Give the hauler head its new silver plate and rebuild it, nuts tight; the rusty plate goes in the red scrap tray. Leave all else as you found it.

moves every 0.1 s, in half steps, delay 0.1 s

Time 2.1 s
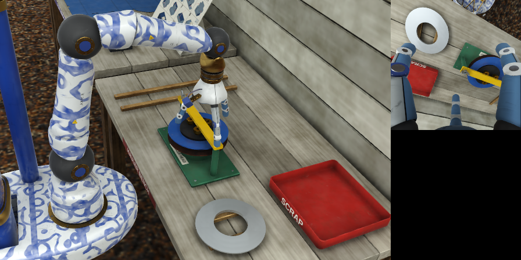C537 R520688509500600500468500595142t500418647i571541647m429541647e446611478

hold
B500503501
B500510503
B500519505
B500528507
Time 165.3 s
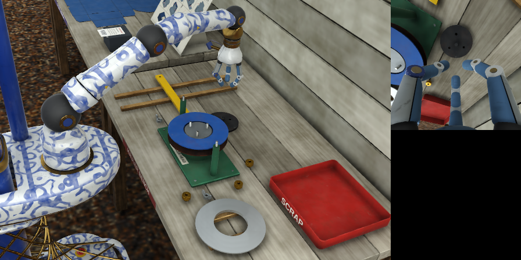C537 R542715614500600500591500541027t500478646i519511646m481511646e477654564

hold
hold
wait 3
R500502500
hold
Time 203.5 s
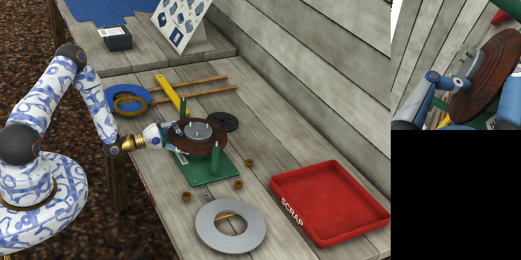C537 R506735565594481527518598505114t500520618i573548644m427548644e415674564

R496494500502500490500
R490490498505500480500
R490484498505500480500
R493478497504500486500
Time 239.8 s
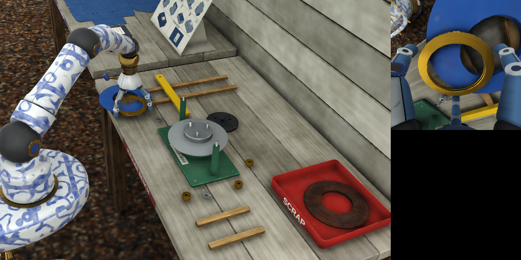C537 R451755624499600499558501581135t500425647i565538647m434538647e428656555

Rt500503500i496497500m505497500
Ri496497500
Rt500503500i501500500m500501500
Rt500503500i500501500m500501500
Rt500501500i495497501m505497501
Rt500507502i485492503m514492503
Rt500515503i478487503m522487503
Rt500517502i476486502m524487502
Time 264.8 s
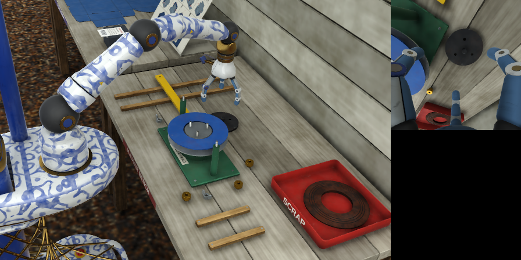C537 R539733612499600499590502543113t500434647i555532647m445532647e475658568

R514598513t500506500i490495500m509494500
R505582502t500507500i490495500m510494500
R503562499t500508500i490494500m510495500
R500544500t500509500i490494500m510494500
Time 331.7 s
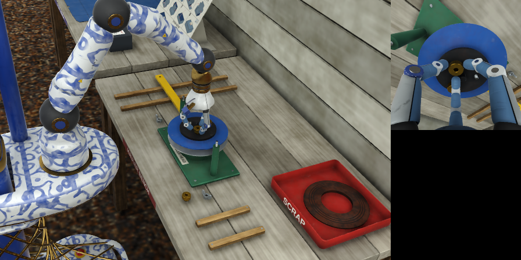C537 R516728560500600500440500580032t500476647i521512646m479512647e454621532

R500504500500380500500
R500506500500388500500e509502489
R500504500500428500500
R500502500
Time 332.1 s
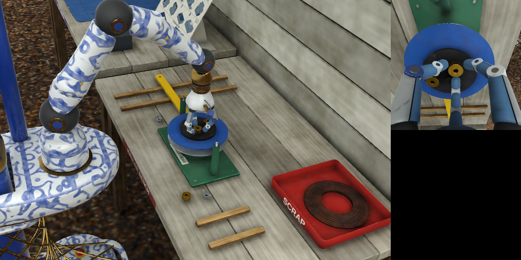C537 R516729560500600500400500506032t500476647i521512646m479512647e456621528

hold
hold
Rt500503500i498499500m503498500
R500500500500502500500t500505500i496498500m505497500
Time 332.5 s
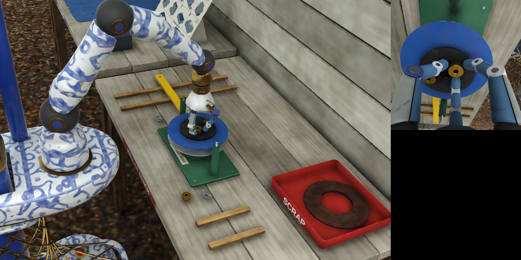C537 R516730560500600500400500495031t500476647i521512646m479512647e456621528

R500500500500504500500t500505500m505497499
R500500500500504500500t500505500i496498500m505497499
R500500500500504500500t500500499i498499500m501500499
R500500500500512500500t500505497i494497497m507496496
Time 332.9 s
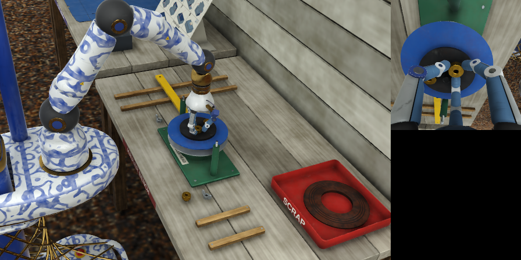C537 R516730560500600500400500497025t500480647i518510647m482510647e456621528

R500500500500550500500t500510495i488493494m513492493
R500498500500594500500t500514494i484491491m518489491
R500498500500616500500t500512495i486493492m515490492
R500498500500620500500t500513494i484493491m516489491
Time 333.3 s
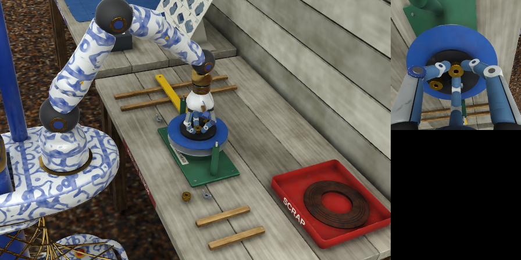C537 R516730560499600500409500542022t500481646i517509646m484510646e456621530

R500498500500620500500i484493492
R500498500500620500500
R500498500500620500500
R500498500500620500500
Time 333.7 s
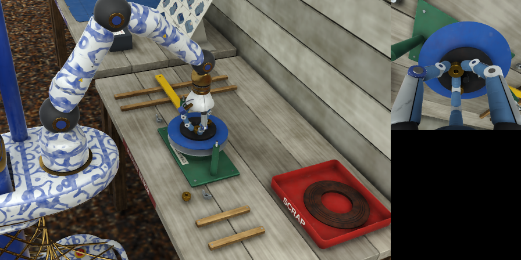C537 R516730560499600500474500597022t500481646i517509646m484510646e454621534

R500498500500622500500
R500498500500620500500
R500498500500620500500
R500498500500620500500m515488492
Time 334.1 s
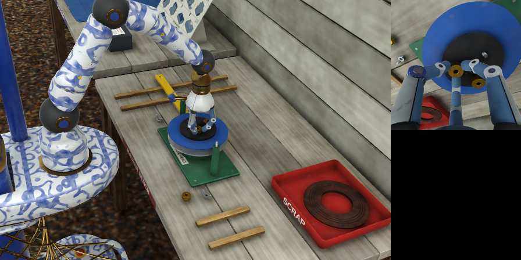C537 R516730560499600500567500574022t500481646i517509646m484510646e452621539

R500498500500622500500
R500498500500620500500
R500498500500620500500
R500498500500620500500e488504527
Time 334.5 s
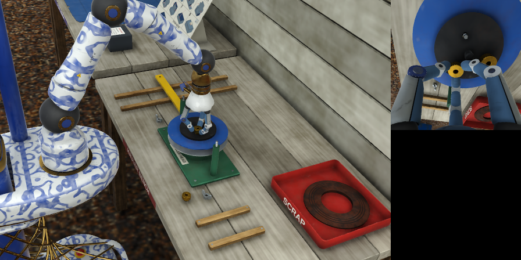C537 R516730560499600500600501507022t500481646i517509646m483510647e451621542

R500498500500620500500
R500498500500620500500
R500498500500620500500
R500498500500620500500
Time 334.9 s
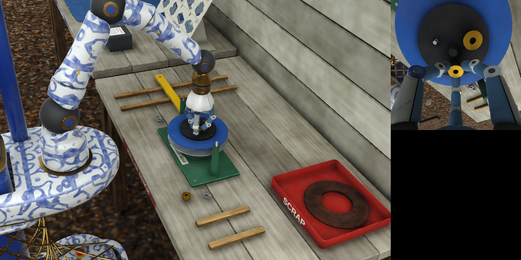C537 R516730560499600500569501427022t500481646i517509646m483510647e449623548

R500498500498620499500
R500498500499620497500
R500498500501620498500
R500498500500620500500t500512495i484493492m516488490
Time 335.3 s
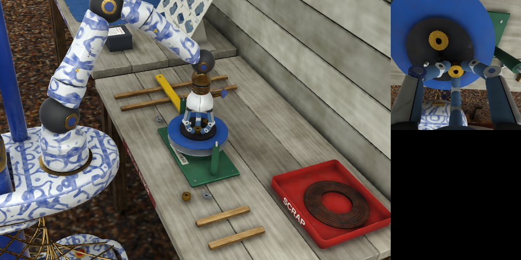C537 R516730560500600500488500401022t500481646i517509646m483510647e447624554

R500498500500620500500
R500498500500612500500e487516538
R500498500500572500500
R500498500498528499500
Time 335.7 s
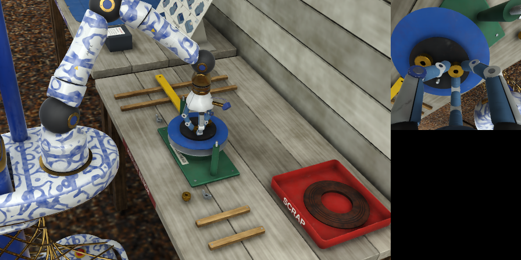C537 R516730560499600500419499441022t500481646i517509646m483509647e446627561

hold
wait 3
R500496500
hold
hold
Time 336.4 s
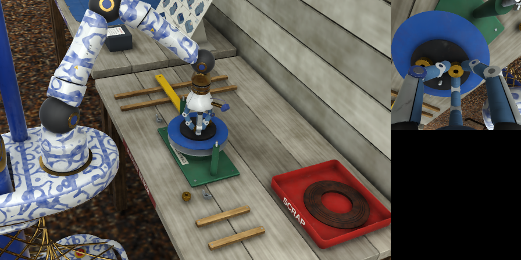C537 R516730560499600499416499445022t500481646i517509646m483509647e445628562

R500496500500498500500t500506498i492496497m508494496
Rt500499500i499500500m501500500
R500496500500496500500i501500500m499500500
R500496500500488500500t500499500i501501500m499500500
R500494500500450500500t500498499i501501499m499501499
